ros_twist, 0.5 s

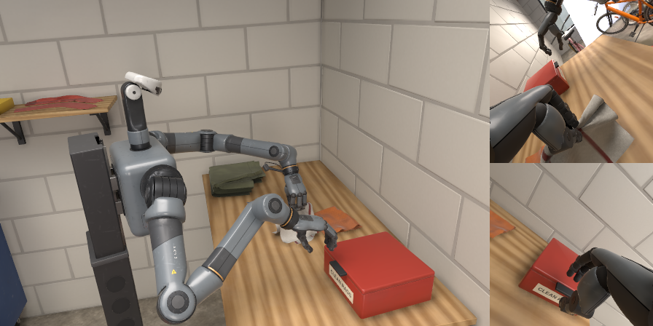R 465 -385 171, 25 -8 -97, 92 -28 26, 40, tips 17 19 123, 26 75 125, 6 75 125, -15 75 121. L 572 -73 116, 0 -1 -100, 15 99 -1, 1, tips 17 -24 123, 23 -40 121, 6 -42 122, -13 -47 121. Base. Camera -120 -1192 844, 38 85 -37, 90 -43 -6

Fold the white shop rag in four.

right_twist: {linear: {x: 0.000, y: 0.000, z: 0.000}, angular: {x: 0.00, y: 0.00, z: 0.00}}
right_gripper: {position: 0.040}
right_thumb: {thumb_x: 0.000, thumb_y: 0.000, thumb_z: 0.000}
right_index: {index_x: 0.000, index_y: 0.000, index_z: 0.000}
right_middle: {middle_x: 0.000, middle_y: 0.000, middle_z: 0.000}
right_ring: {ring_x: 0.000, ring_y: 0.000, ring_z: 0.000}
left_twist: {linear: {x: -0.026, y: -0.003, z: 0.109}, angular: {x: 0.02, y: 0.00, z: 0.26}}
left_gripper: {position: 0.000}
left_thumb: {thumb_x: 0.000, thumb_y: 0.000, thumb_z: 0.000}
left_index: {index_x: 0.000, index_y: 0.000, index_z: 0.000}
left_middle: {middle_x: 0.000, middle_y: 0.000, middle_z: 0.000}
left_ring: {ring_x: 0.000, ring_y: 0.000, ring_z: 0.000}
cmd_vel: {linear: {x: 0.000, y: 0.000}, angular: {z: 0.000}}
